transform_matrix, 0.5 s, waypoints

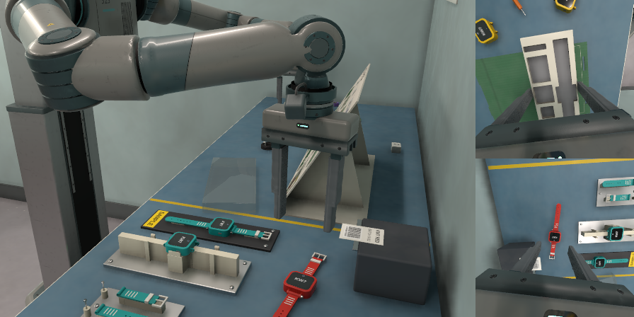R 696 -490 136, 0 0 -100, -97 26 0, 70. L 561 434 50, 0 0 -100, -100 -3 0, 116. Base. Camera 753 -1089 472, -24 89 -38, 97 26 -1
right matrix: -0.262 -0.965 0.002 0.696 -0.965 0.262 -0.003 -0.490 0.003 -0.003 -1.000 0.136; gripper: 0.070
left matrix: 0.027 -1.000 0.001 0.561 -1.000 -0.027 -0.002 0.434 0.002 -0.001 -1.000 0.050; gripper: 0.116
base: 0.000 0.000 0.000

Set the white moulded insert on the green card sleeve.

right matrix: -0.262 -0.965 0.002 0.696 -0.965 0.262 -0.003 -0.491 0.003 -0.003 -1.000 0.136
left matrix: 0.027 -1.000 0.001 0.533 -1.000 -0.027 -0.001 0.438 0.001 -0.001 -1.000 0.027; gripper: 0.111
